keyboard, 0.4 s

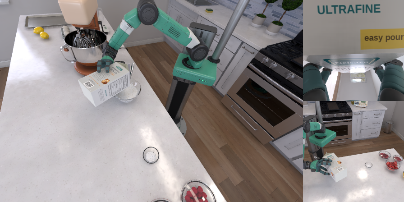R -182 457 496, 10 -1 -100, 1 -100 1, 91, tips 18 -55 147, 18 51 147, -18 51 147, -18 -55 146. Camera 652, 7 77 63, 100 -9 0

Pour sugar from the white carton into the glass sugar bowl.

> d1 w1 k2 j2 x15 thumb 0 4 -1 index 0 -4 -1 middle 0 -3 -2 ring 0 5 -1
